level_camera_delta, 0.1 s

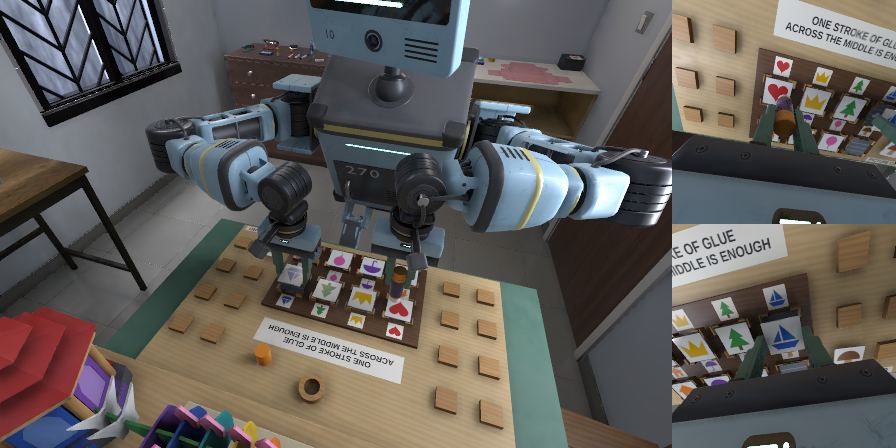R -81 520 465, 0 100 0, -96 0 29, 49. L 125 467 401, 0 100 -1, -96 0 30, 24. Base. Camera 1434, 1 64 77, 100 -2 0

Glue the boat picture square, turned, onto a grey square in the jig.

R500506500500500500496 L500500500500500500492 B500500500
